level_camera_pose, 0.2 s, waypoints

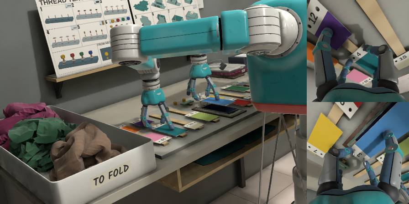R 139 392 1387, 0 100 0, -77 0 -63, 41, tips 0 -26 123, 75 0 122, 0 29 123, -75 0 122. L -46 423 1215, 0 100 1, 77 0 64, 42, tips 0 27 122, 75 0 121, 0 -28 122, -81 0 120. Base. Camera 456, -4 27 96, 99 13 0
R535598597500600500423500437041t500500500i500500500m500500500r500500500 L489606554500600501577500564042t500500500i500500500m500500500r500500500 B500500500

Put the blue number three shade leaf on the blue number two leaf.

R535603597500600500423500437027t500515494m500479492 L489606554500600501577499564027t500488495m500519493r496500498
